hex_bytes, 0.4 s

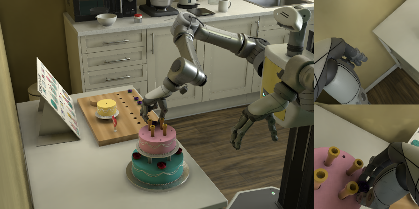R -15 748 1343, 0 100 0, -100 0 -4, 19, tips 15 31 134, 26 67 135, 6 66 135, -11 46 60. L 275 603 979, -1 100 0, 97 1 23, 104, tips 9 10 133, 25 -112 135, 6 -113 135, -11 -113 131. Base. Camera 947, 0 45 89, 100 1 0

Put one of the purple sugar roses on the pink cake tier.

7F68007C1800800800A767EC7938048038828038008718008007F784C800800800800800800000800800800800800800800800800800800800800800800
